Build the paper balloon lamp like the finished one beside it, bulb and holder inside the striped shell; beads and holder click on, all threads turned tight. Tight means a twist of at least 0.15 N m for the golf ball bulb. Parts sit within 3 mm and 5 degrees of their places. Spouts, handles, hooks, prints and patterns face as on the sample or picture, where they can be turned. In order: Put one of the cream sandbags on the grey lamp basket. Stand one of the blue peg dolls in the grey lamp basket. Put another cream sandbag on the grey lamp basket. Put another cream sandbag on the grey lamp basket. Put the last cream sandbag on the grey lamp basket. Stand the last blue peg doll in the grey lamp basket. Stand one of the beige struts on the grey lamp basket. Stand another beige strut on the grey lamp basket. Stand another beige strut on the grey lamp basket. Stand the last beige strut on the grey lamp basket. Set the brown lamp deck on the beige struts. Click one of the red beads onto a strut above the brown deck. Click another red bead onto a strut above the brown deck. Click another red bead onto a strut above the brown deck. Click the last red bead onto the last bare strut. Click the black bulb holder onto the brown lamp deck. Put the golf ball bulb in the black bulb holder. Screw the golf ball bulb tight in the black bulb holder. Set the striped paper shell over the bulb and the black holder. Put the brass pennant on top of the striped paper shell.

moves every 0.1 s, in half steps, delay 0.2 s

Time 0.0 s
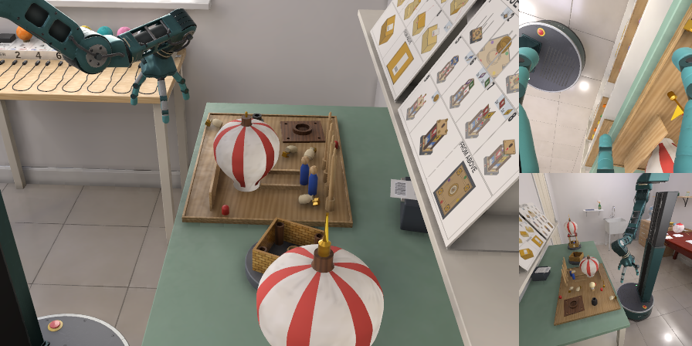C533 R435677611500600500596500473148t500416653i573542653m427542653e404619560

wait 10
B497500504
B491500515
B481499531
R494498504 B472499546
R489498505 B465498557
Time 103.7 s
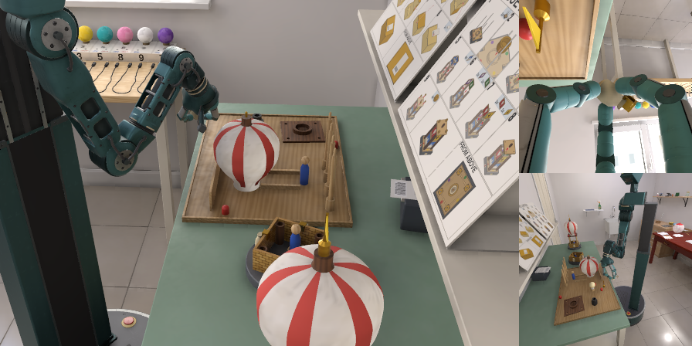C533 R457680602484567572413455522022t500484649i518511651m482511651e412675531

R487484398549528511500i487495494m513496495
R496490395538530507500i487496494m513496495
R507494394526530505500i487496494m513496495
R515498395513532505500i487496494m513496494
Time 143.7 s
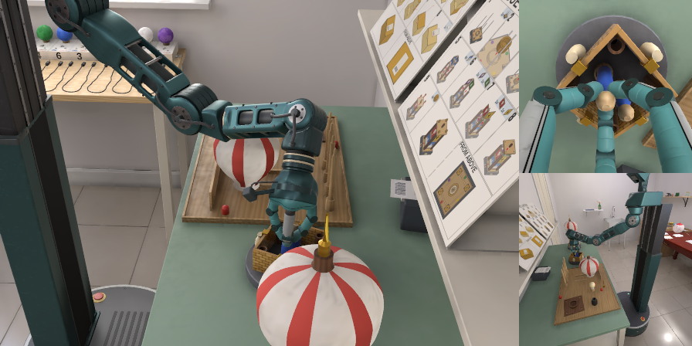C533 R516683474493600500518502598007t500488650i510506651m489506651e467637524

R500500500i481484485m518484485
Ri481484485m518484485
Ri481484485m518484485
Rt500518489i482484485m518484485
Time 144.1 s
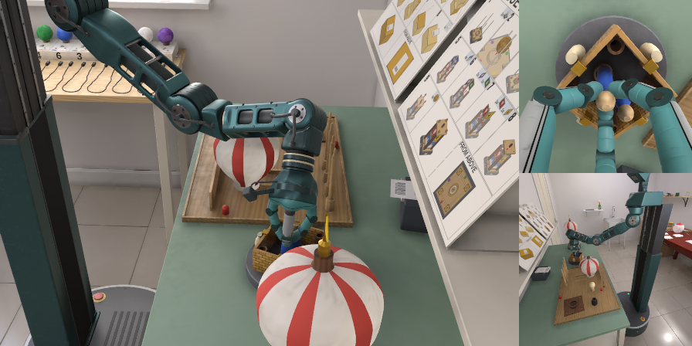C533 R516683474493600500518502598007t500488650i510506651m489506650e467637524

Ri482484485m518484485
Ri482484485m518484485
R500498500t500517490i481484485m518484485
R500494500i481484485m518484485
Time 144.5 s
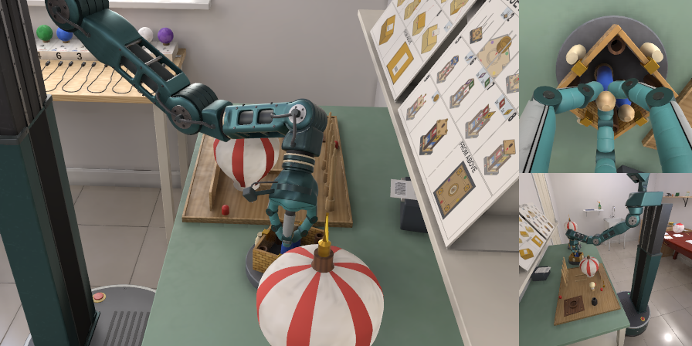C533 R516683474493600500518502598007t500488650i510506651m489506650e467637524

R500494500i481483485m518484486
Ri482483485m518484486
Rt500518490i482483485m518483486
Ri482483485m518483486
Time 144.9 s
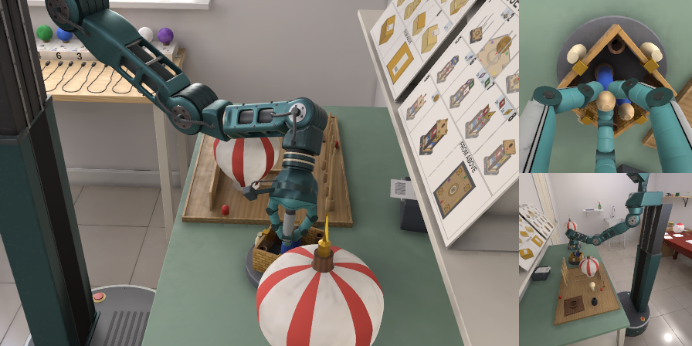C533 R516682474493600500518502598007t500488650i510506651m489506650e467637524

Ri482483485m518483486
Ri482483485m518483485
R502504500i482483485m518483485
R502508500i482483485m518483485
R502510500i482483485m518483485
R502510500t500517490i482483485m518483486
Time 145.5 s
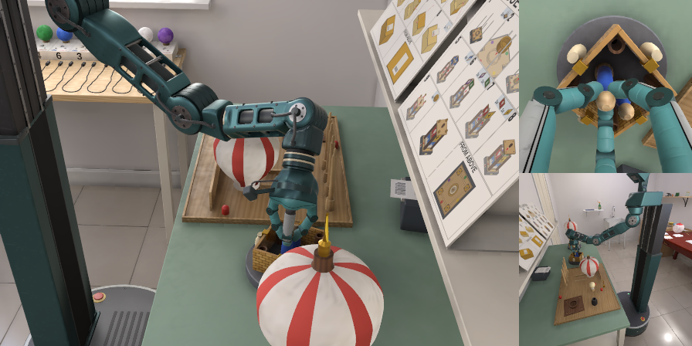C533 R516683474493600500518502598007t500488650i510506651m489506651e467637524

R500500500i482483485m518483485
Ri482483486m518483486
Rt500518489i482483485m518483485
Ri482483485m518483485
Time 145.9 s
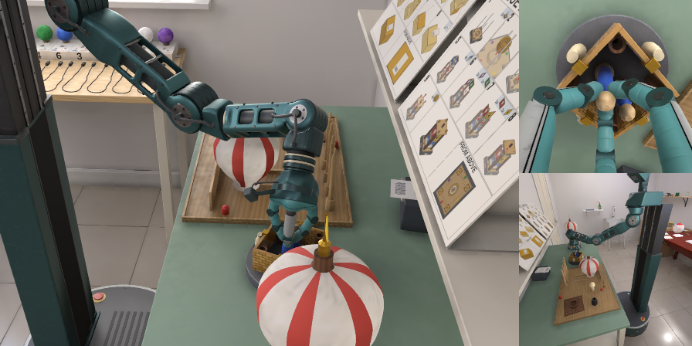C533 R516683474493600500518502598007t500488650i510506651m489506651e467636524

Ri482483485m518483485
Rt500517490i482483485m518483485
Ri482483485m518483485
R500496500i482483485m518483485
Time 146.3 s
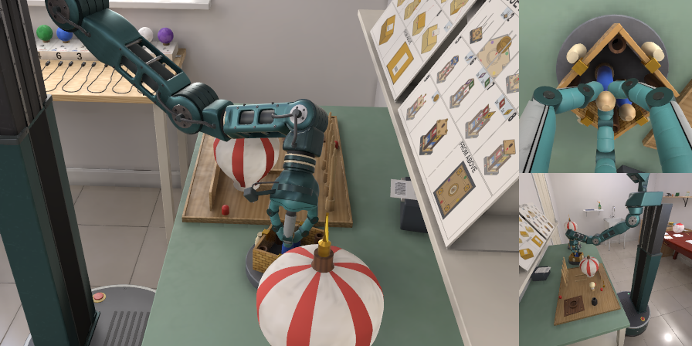C533 R516683474493600500518502598007t500488650i510506651m489506651e467636524

R500494500i482483485m518483485
R500494500i482483485m518483485
Ri482483485m518483485
Ri482483485m518483485
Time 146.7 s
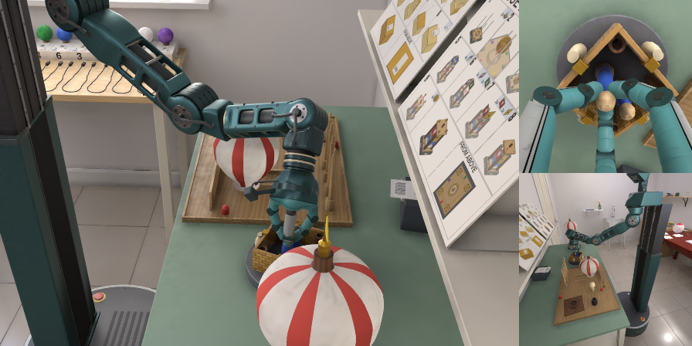C533 R516682474493600500518502598007t500488650i510506651m489506651e467636524

Ri482483485m518483485
Ri482483485m518483485
R498502500502498492500i482483485m518483485
R496504500504498486500i482483485m518483485
R496508498504500488500i482483485m518483485
R498508498i482483485m518483485
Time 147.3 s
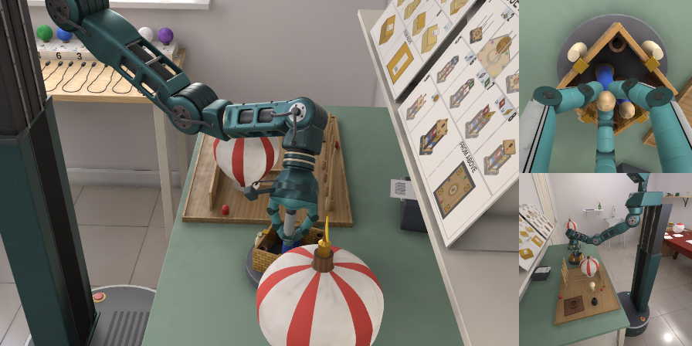C533 R516683474497600501517500599007t500488650i510506651m489506651e465639524

R500510500i482483485m518483485
R502510502i482483485m518483485
R502510502i482483485m518483485
R500510500i482483485m518483485
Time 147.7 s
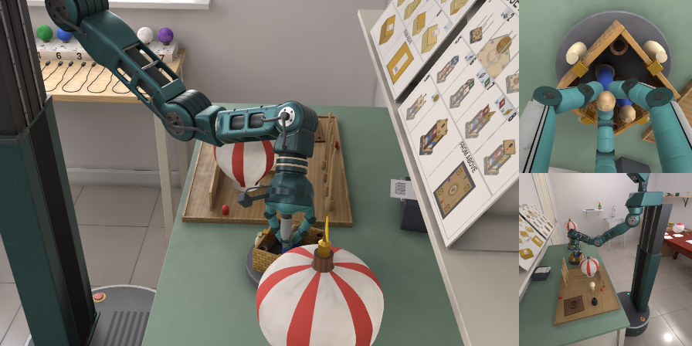C533 R516684474501600502517498598007t500488650i510506651m489506651e464641524

R498510500i482483485m518483485
R498508500i482483485m518483485
R500504500i482483485m518483485
Ri482483486m518483486
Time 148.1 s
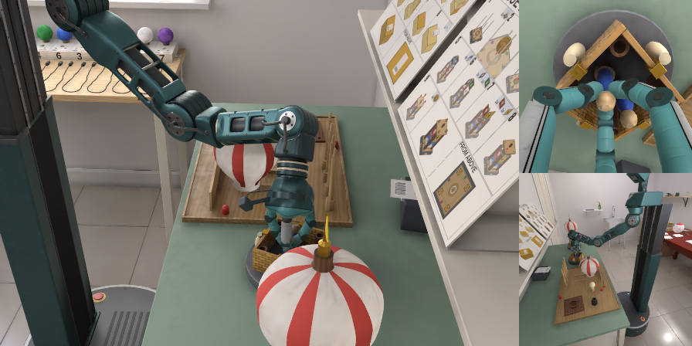C533 R516686474500600502517498598007t500488650i510506651m489506651e463641524

Ri482483486m518483486
Ri482483486m518483486
Rt500514492i484488489m515488489
R500502500t500506497i494494496m506494496
R500498502t500499500i501500500m499500500
R500490502t500499500
R502482500t500498500i501501500m499501500
R500472500t500498500i501501500m499501500
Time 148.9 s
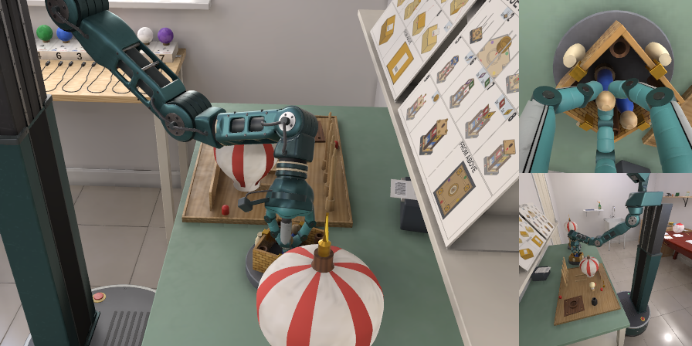C533 R516686474500600502517498598011t500487651i512507651m488507651e463641524

R500468500t500497500i503502500m497502500
R500472498t500497500
R500480500t500499500
R500490500
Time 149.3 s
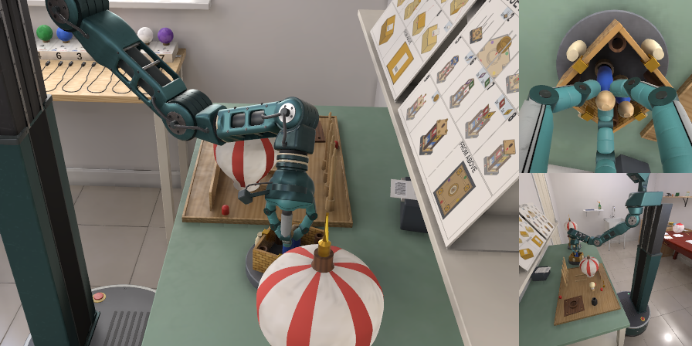C533 R516680474501600502517498598016t500484651i514508651m486508651e464639523

R500496500
hold
hold
Rt500499502i500500501m500500501
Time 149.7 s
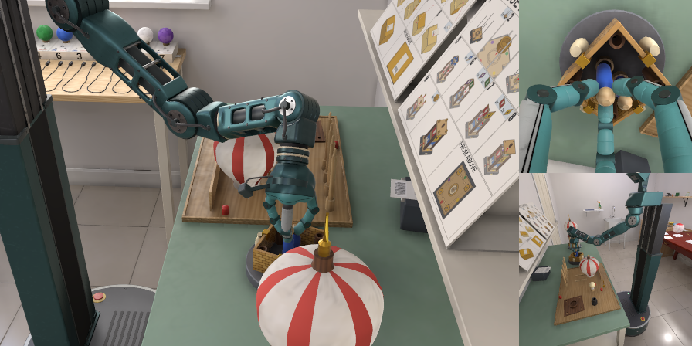C533 R516678474500600502517498598019t500483651i515509651m484509651e465639523

Rt500501502i498499501m502499501
Rt500502501
Rt500505500i496498500m504498500
Rt500504498i496498498m504498498
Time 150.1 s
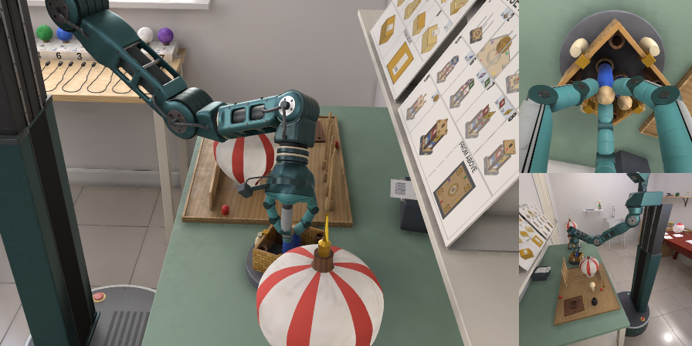C533 R516678474500600502517498598019t500483653i515509652m484509652e465639523

Rt500511495i486492492m514492492
Rt500518489i477487484m523487484
Rt500520488i474485482m525485482
Ri475486483
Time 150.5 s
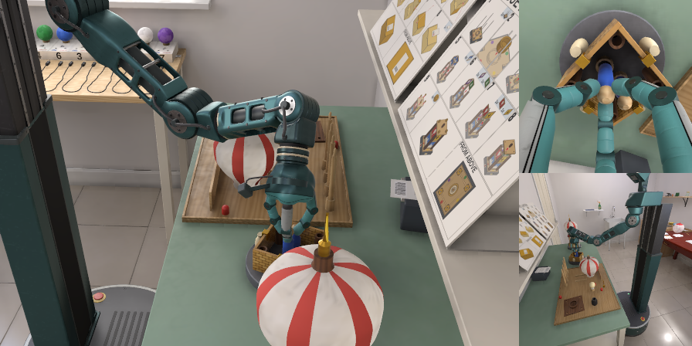C533 R516678474500600502517498598015t500485652i514508652m486508652e465639523

hold
hold
R500502500498500500500
R502506500496500502500
R502508502494500502500
